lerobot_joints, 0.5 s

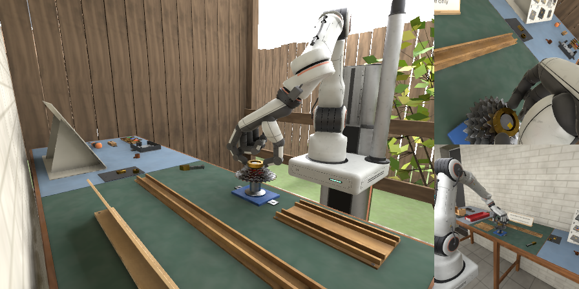R joints -21 10 110 -63 77 85, 573 56 91, -2 0 -100, 39 -92 -1, 27, tips 23 33 155, 24 100 156, 9 62 106, -14 57 94, -31 55 84. Torso joints 459. Base. Camera 1059 499 302, -60 -77 -22, -78 62 -2
{"j1.pos": -20.7, "j2.pos": 9.9, "j3.pos": 110.1, "j4.pos": -62.5, "j5.pos": 77.2, "j6.pos": 84.8, "grip.pos": 20, "thumb_x.pos": 22.9, "thumb_y.pos": 32.9, "thumb_z.pos": 154.7, "index_x.pos": 23.8, "index_y.pos": 100.1, "index_z.pos": 156.0, "middle_x.pos": 9.1, "middle_y.pos": 61.9, "middle_z.pos": 105.6, "ring_x.pos": -13.8, "ring_y.pos": 57.2, "ring_z.pos": 93.9, "little_x.pos": -30.6, "little_y.pos": 55.3, "little_z.pos": 84.4, "t1.pos": 458.8, "forward.pos": 0.0, "left.pos": 0.0, "turn_left.pos": 0.0}

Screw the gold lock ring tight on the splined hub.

{"j1.pos": -12.6, "j2.pos": -2.7, "j3.pos": 125.0, "j4.pos": -49.2, "j5.pos": 37.6, "j6.pos": 54.0, "grip.pos": 16, "thumb_x.pos": 23.9, "thumb_y.pos": 38.4, "thumb_z.pos": 154.7, "index_x.pos": 23.8, "index_y.pos": 97.1, "index_z.pos": 156.0, "middle_x.pos": 9.1, "middle_y.pos": 61.9, "middle_z.pos": 105.3, "ring_x.pos": -13.8, "ring_y.pos": 57.2, "ring_z.pos": 94.0, "little_x.pos": -29.6, "little_y.pos": 55.5, "little_z.pos": 84.0, "t1.pos": 458.8, "forward.pos": -0.2, "left.pos": 0.0, "turn_left.pos": 0.0}
